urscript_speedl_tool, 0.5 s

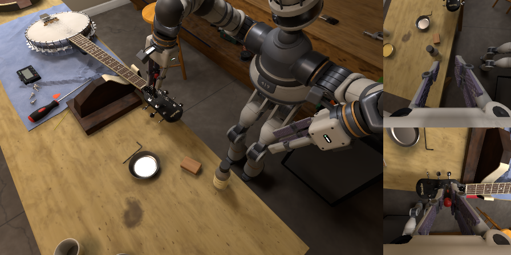R -114 494 534, -27 96 0, -73 -20 65, 13. L 207 447 279, -51 83 23, 61 17 77, 35. Camera 670, 0 81 58, 100 0 0

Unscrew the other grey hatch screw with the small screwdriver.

speedl(in_tool([-0.004, 0.004, -0.001, 0.01, 0.00, 0.00]), a=5) # right
rq_move(255) # right
speedl(in_tool([0.000, 0.000, 0.000, 0.00, 0.00, 0.00]), a=5) # left
rq_move(181) # left
